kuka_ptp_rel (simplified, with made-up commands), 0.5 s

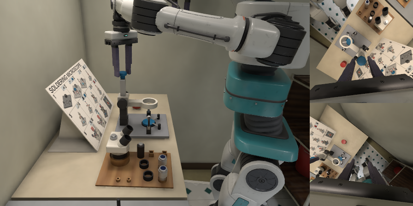R joints 142 51 -114 103 -55 101 91, 389 -260 435, 0 0 -100, -67 -74 0, 53. L joints 99 9 -92 63 -83 94 -151, 551 44 267, 0 1 -100, 42 91 1, 49. Torso joints 396. Base. Camera 164 805 535, 27 -86 -43, -95 -32 3

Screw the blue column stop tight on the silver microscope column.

L: PTP_REL {A1 0.07, A2 -0.15, A3 -0.13, A4 -0.25, A5 0.16, A6 -0.03, A7 5.87}
L: GRIP(42.9)
